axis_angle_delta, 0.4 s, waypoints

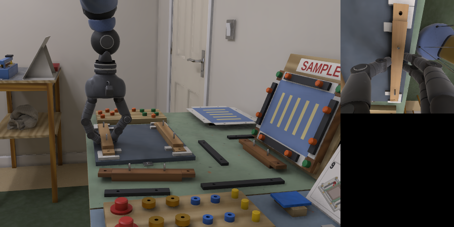R 578 96 38, -1 1 -100, -98 -22 1, 24, tips 0 -25 176, 15 22 178, -15 22 178. Base. Camera 731 -896 339, 3 97 -23, 100 -2 3

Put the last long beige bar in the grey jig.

position: 0.2 0.1 -0.2; rotation: -0.81 0.43 -0.40 0.1; gripper: 0.9; thumb: 0.0 1.7 -0.6; index: 0.0 -1.2 -0.4; middle: 0.0 -1.3 -0.5
base: 0.0 0.0 0.0
